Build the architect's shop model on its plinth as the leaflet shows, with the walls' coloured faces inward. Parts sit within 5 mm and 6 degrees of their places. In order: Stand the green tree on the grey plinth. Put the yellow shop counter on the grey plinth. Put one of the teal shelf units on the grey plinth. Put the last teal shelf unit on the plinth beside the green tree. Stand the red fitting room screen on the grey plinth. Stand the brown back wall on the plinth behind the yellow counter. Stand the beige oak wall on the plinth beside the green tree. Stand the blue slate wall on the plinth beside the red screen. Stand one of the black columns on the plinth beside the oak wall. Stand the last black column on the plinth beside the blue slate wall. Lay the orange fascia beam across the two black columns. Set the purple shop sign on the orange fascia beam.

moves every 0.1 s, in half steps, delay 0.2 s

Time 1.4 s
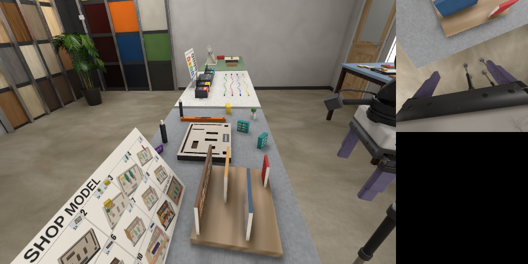C529 R569570321492599507530495595110e633544255

hold
R500494500
R500482500e500482500
R500464500e500464500
R500450500e500452500
R500446500e499450502
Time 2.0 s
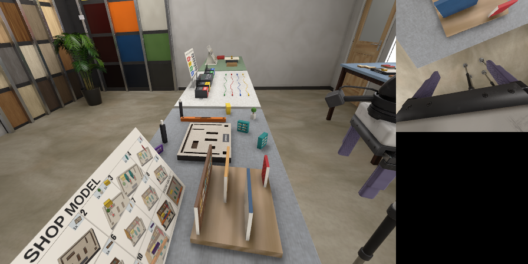C529 R569568321492599507530495595110e633543255

R500448500e499452502
R500454500e500454500
R500460500e501456498
R500472500e502462497
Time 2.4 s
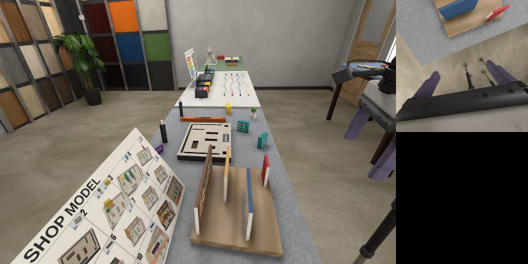C529 R569557321492599507530495595110e633533255

hold
R500498500
hold
hold
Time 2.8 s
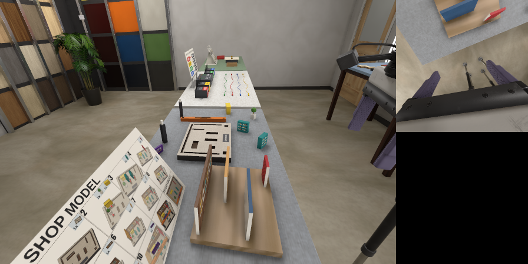C529 R569553321492599507530495595110e633526255

hold
hold
Re483520496
Re476528493
hold
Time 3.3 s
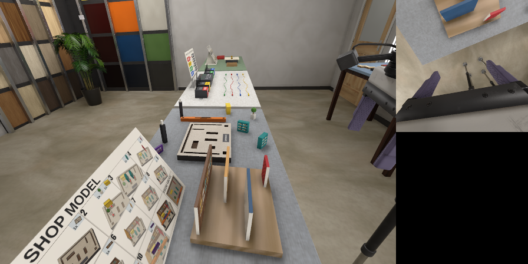C529 R569552321492599507530495595110e633526255

hold
hold
hold
B500498500
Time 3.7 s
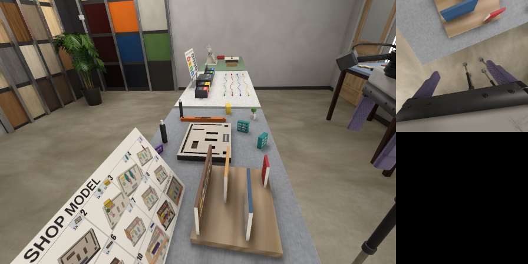C529 R569552321492599507530495595110e630529254

B500495500
B500491500
B500486501
B500482501
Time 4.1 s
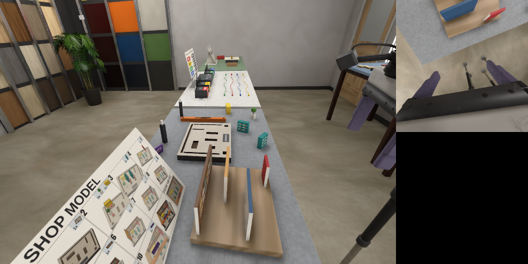C529 R569553321492599507530495595110e630529255

B499479501
B499476501
B499472501
B500468501
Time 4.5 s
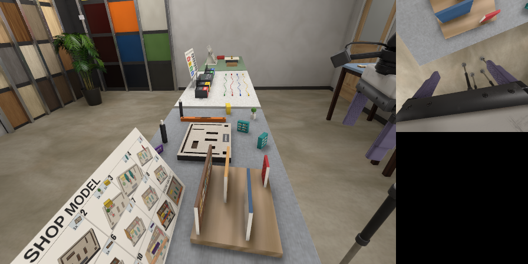C529 R571552328492599507530495595110e632529261

B499465501
B499463502
B499461502
B500459502
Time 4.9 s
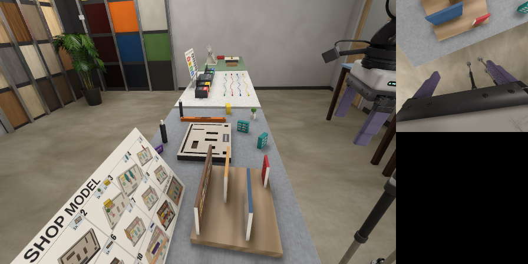C529 R573553340492599507530495595110e634529273

B499457502
B499455502
B499453502
B499453502
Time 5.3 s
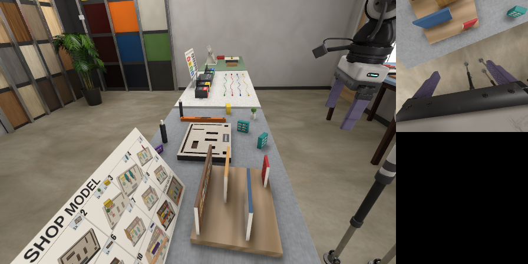C529 R577553355492599507529495596110e638529289

B499452502
B499452502
B499452502
B499453502
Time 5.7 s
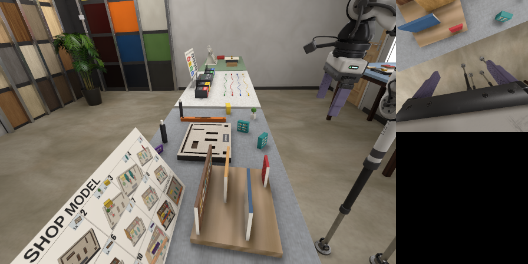C529 R581553373492599507528495596110e643529307

B499454502
B499455502
B499456502
B499457501
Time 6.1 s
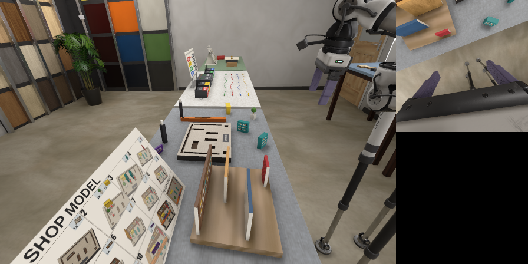C529 R584552391492599507528495596110e647529325

B499460501
B499462501
B500465502
B500468502
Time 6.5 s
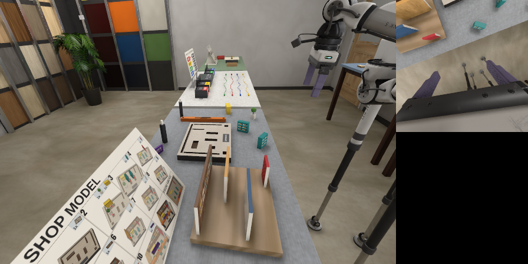C529 R588552407492599507528495596110e650529342

B500472501
B499475501
B499478501
B499481501
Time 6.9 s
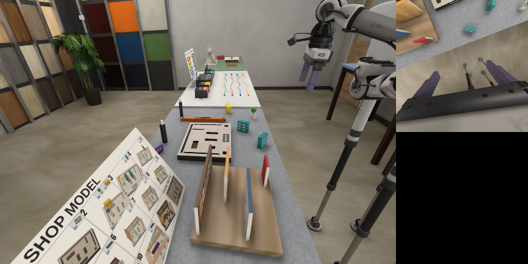C529 R590552420492599507527495596110e653529355

B500485500
B500490500
B500494500
hold
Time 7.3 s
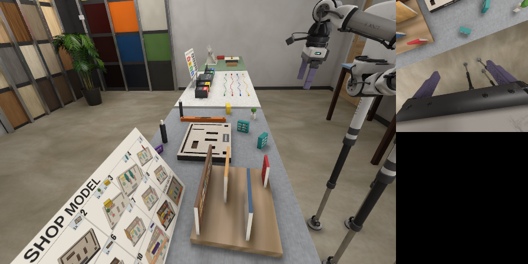C529 R592552427492599507527495596110e655529362

hold
hold
R498512520500502500460
R495524545501502503460
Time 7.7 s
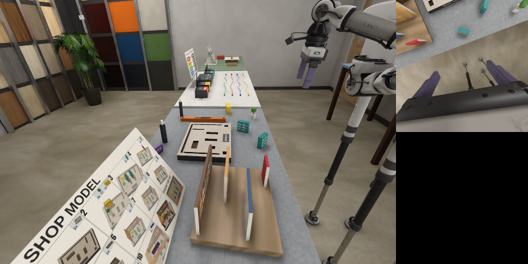C529 R592552429492599507527495596110e655529364

R490538574500504507460
R487548589500506510500
R486554597499508512460
R485556599500510514470e423500527
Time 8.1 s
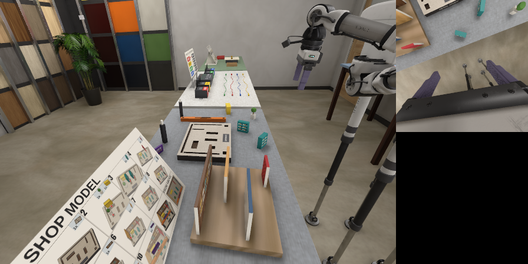C529 R591557437490599507528496596108e651528365

R484554601500510517500e408516531
R484554603502510518500e407514540
R484554603503510514500e398524549
R487554603504512512500e401520558
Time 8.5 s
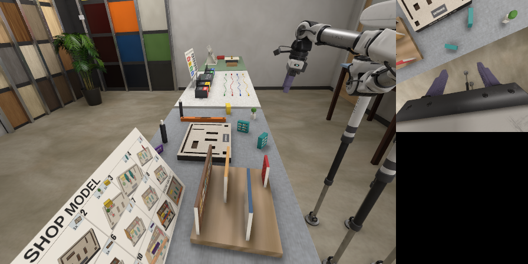C529 R588568457481598507535500594063e636527371

R487554603505512506500e410514564
R490554602505512503500e419502571
R490554602504512501500
R490556602506512499500
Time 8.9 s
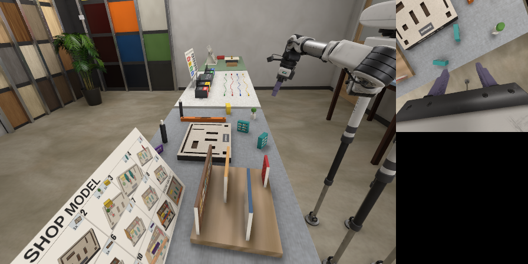C529 R585579478474596511542501591063e616530382

R488556601504512498500
R488558599503510499500
R488560599503510502500
R487566596502510504500
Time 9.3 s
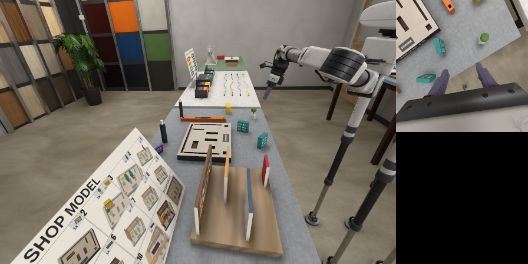C529 R583590499476596515549498587063e601532399

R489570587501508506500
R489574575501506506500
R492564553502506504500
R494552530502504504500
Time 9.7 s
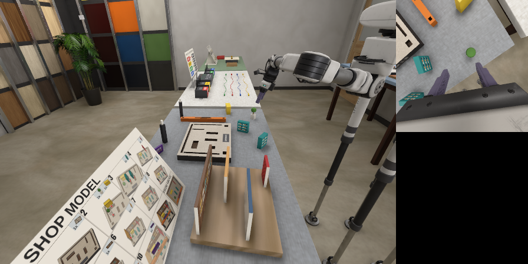C529 R581604518475595517555499584063e589536417

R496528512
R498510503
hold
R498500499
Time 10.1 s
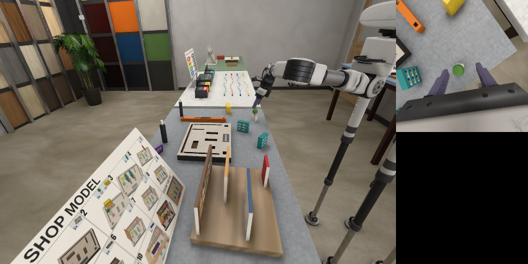C529 R580614526474595519557500582063e585541426

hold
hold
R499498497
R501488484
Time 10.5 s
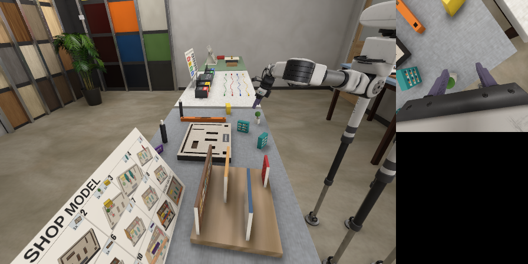C529 R580614526473594519557499582063e585541426

R504476469500502500500
R509480441500504500500
R512496423498504499500
R511514432498504499500
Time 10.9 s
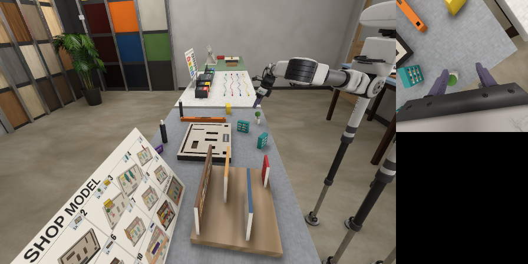C529 R580612523473594519557499582063e587540422

R507524459
R503520482
hold
hold
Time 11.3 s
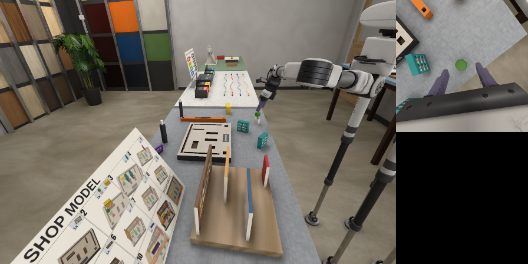C529 R582613510474595520560500580063e591540410

hold
R495514504
R491530506
R489540509
R489540509500498500465
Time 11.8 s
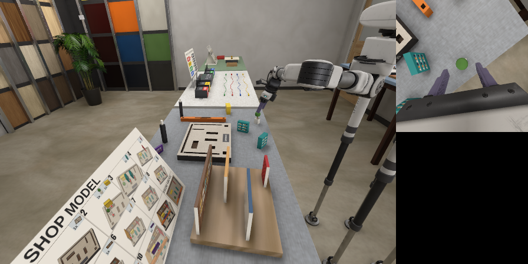C529 R582615510474595519559500580063e591541409

R491534506
R494526505
R496514502
hold
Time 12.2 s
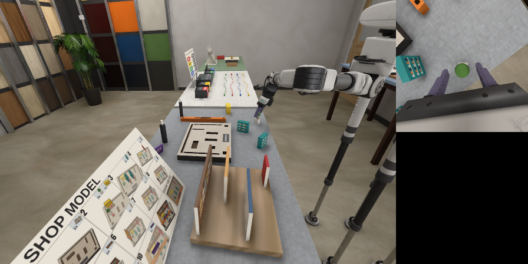C529 R580623511474595519559500581062e589545412

hold
hold
R500478500500500500495
R499452497500498500500
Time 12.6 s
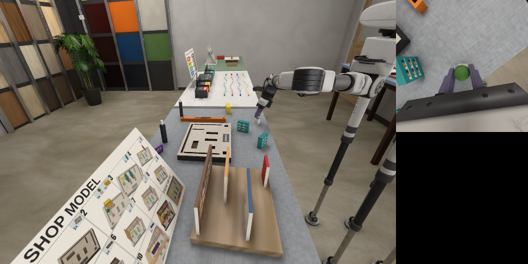C529 R579625511474595519559500581032e589546412

R489424488500494500500
R475412476500490500500
R455414457500486500500
R439430441500484500500
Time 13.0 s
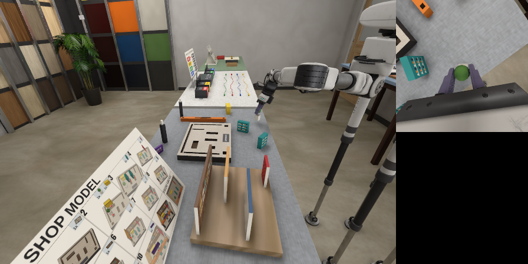C529 R579617511474595519557500582032e590542411

R425450429500482500500
R420466423500480500500
R416482420500480500500
R416490420500480500500
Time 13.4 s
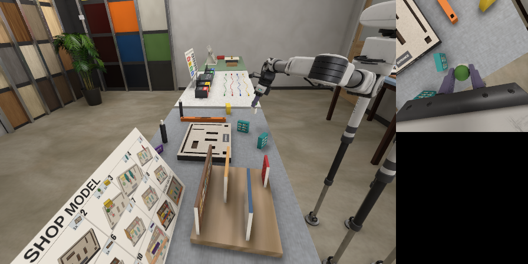C529 R567602500472595516548500588032e598536401

R416498418499478502500
R416500418499478502500
R416500418499478502500
R415500419500478500500
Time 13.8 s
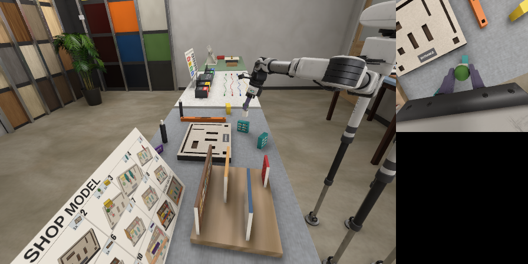C529 R551599483470595512535499594032e603536392

R415500419500478500500
R415502419500478500500
R416504418499480502500
R416506418497480501500
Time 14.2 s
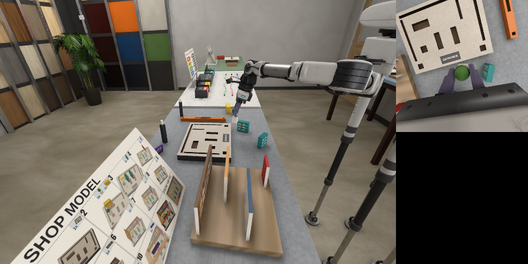C529 R533599466469595507520499598032e606539389

R416512420499482502500
R419524424500482500500
R427544430500484500500
R437556440499486502500
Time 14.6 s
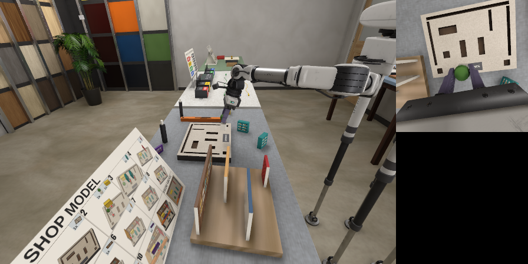C529 R516600449468595502506500600032e604541389

R462562464499492502500
R481552485499494502500
R496532499
R499514502
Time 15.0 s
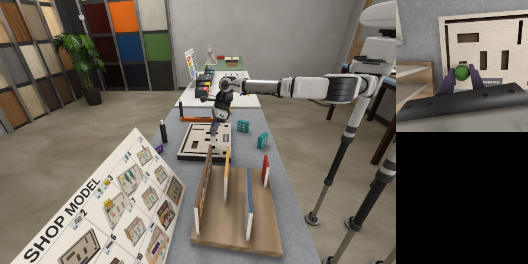C529 R504610437468595499497500600032e601549391

R502504501
hold
hold
hold
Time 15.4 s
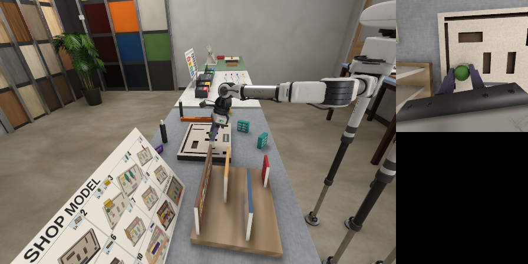C529 R503615437468595498496501600032e600551391

hold
R499504502
R499506502
R500508500
R500508500
R500510500
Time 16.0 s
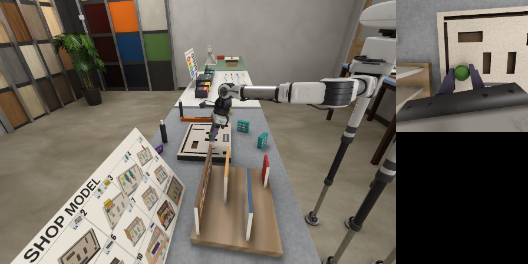C529 R503616437468595498496501600032e600551391

R500510500
R500510500
R500512500
R500512500
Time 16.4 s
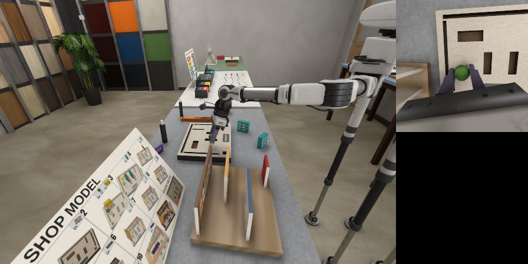C529 R503618437468595498496501600032e600552391

R500512500
hold
hold
R500502500500500500515
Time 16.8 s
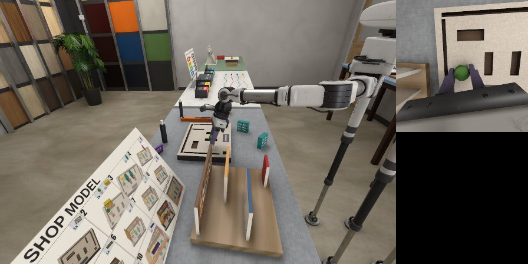C529 R503620437468595498496501600032e600553391

hold
hold
hold
hold
hold
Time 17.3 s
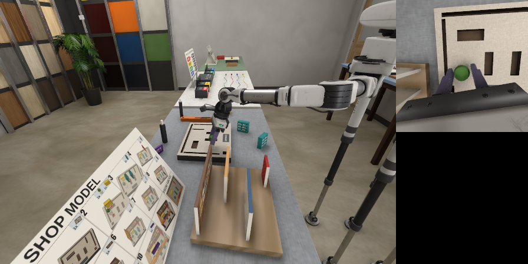C529 R503620437468595498496501600047e600553391

R500478500
R502454504500500500540
R507432517500500500540
R514426539500500500540
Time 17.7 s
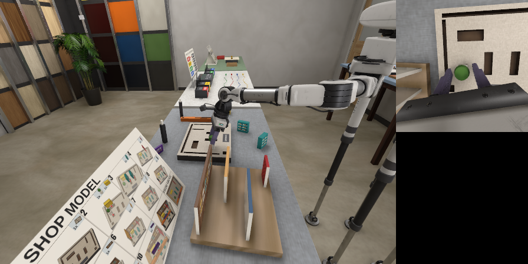C529 R503617437468595498496501600047e600553391

R524442568500500500540
R529464591501502503533
R536484603
R536490605503502502500
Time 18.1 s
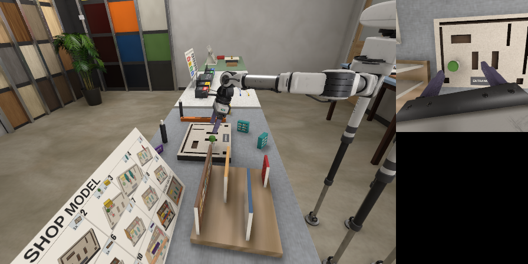C529 R507605447468595498496500600093e600545393

R535494607506502502500e480496532
R535496607506502502500e478502536
R537500608507504500500
R537500608509504501500
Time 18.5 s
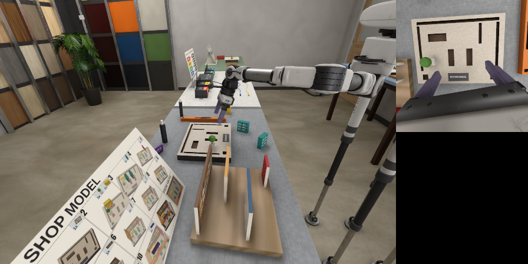C529 R514603468466594501497498600104e596542399

R535500607510504500500
R537500608510504500500
R537500608508502498500
R538500607506502499500
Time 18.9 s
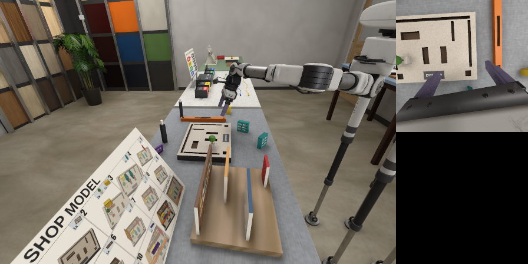C529 R521603490466594508500492600104e591543408

R536500605
R535500604500502500500
R535502604496502499500
R536504603492502502500
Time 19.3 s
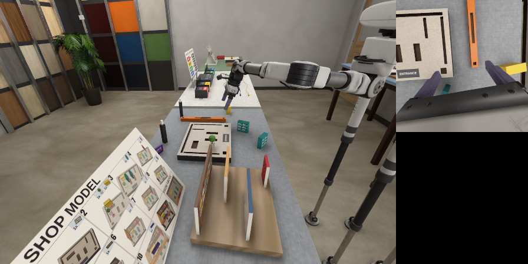C529 R529603512466593511501489599104e586543420

R536508603491500503500
R536512603492500504500
R535522600492500504500
R535530597492500504500
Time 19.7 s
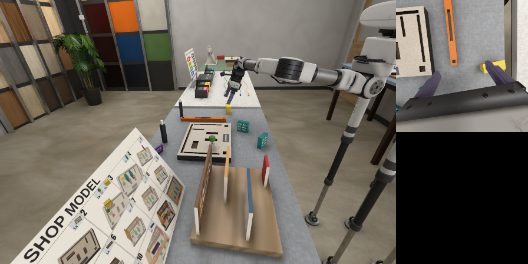C529 R536604533465594506502494600104e583542440

R529546588493500503500
R525558576496500502500
R516560547
R508548523
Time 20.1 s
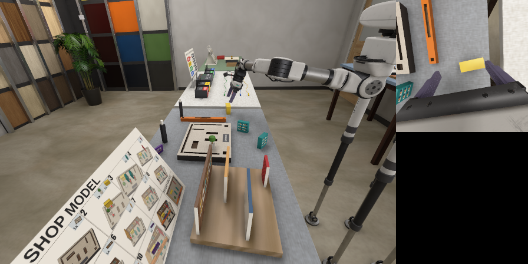C529 R543611552463593501502499600104e583545461

R501528506
hold
hold
hold
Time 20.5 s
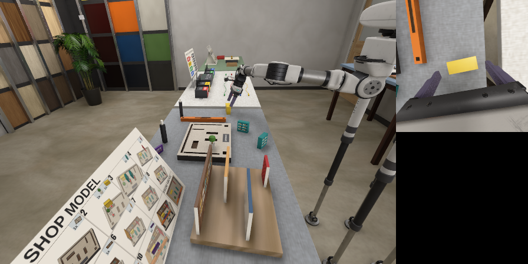C529 R544619557463593501502499600104e584551468

R493520500
R484538501500500500464
R484544501
R486532503
R493518500
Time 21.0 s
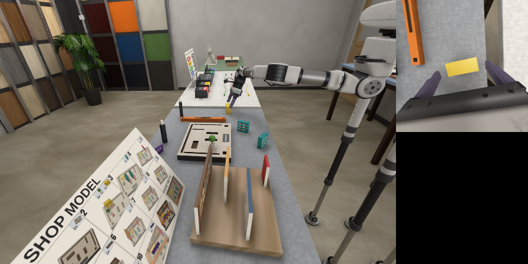C529 R543623557463593501502499600104e584553469

hold
R498502499
hold
R500502500500500500493
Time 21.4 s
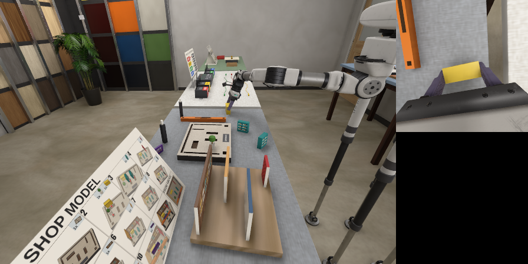C529 R541627557463593501502499600074e584555469

R500502500500500500504
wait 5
R498480499
R497456493
R487430474
R475422451502502501500
R461432427500504500500
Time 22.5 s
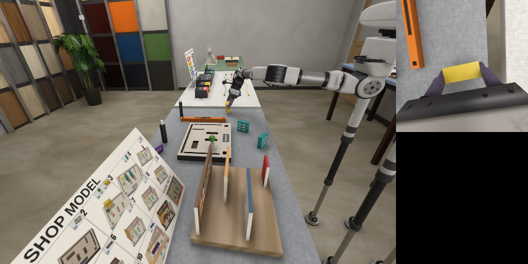C529 R541622556463593501502499600073e584553469

R452452411
R447472400500502500500
R447480398500504500500
R445488396
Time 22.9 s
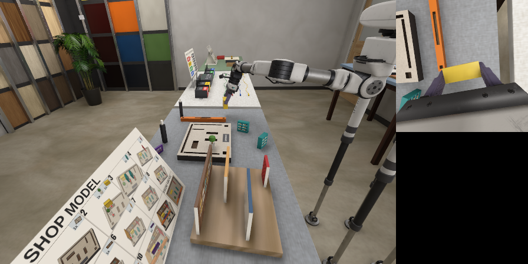C529 R533610541463593502504499600073e582546456

R444494398500504500500
R446498399500504500500
R445500396500504500500
R445500396500504500500
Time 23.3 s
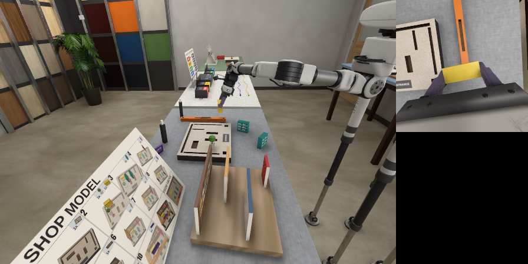C529 R522608520463593503507499600073e583544438

R445500396
R446498399499504502500
R445498396499504502500
R445500396500504500500
